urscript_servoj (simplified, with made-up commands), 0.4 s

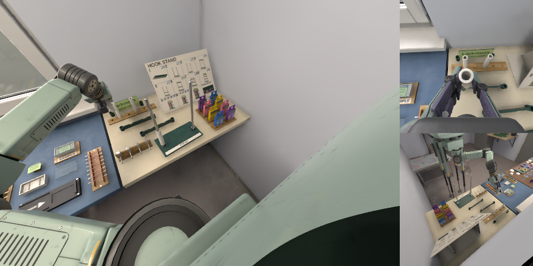R joints -57 98 82 101 110 65 134, 893 36 208, 67 -5 -74, -7 -100 0, 20. Torso joints 621. Base. Camera 220 -42 595, 53 -35 -77, -56 -83 0
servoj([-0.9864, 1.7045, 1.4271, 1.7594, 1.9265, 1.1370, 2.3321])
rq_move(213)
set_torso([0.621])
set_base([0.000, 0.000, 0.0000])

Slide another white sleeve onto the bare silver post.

servoj([-0.9911, 1.7818, 1.2977, 1.9057, 1.7973, 1.2185, 2.3237])
rq_move(222)
set_torso([0.617])
set_base([0.000, 0.000, 0.0001])
